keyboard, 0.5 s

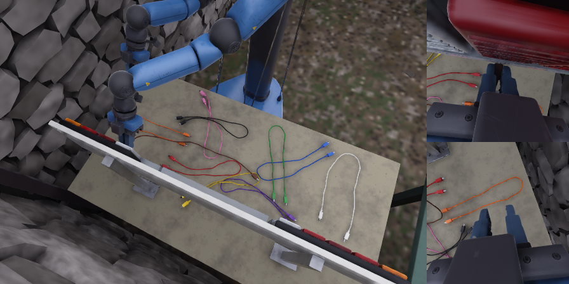R -345 797 586, -31 85 -43, -81 0 59, 26. L -324 772 306, -22 87 -44, -90 0 44, 11. Base. Camera 1042, -5 93 37, 100 5 0

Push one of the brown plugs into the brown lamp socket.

L> s1 z15 B -1 0 0.0
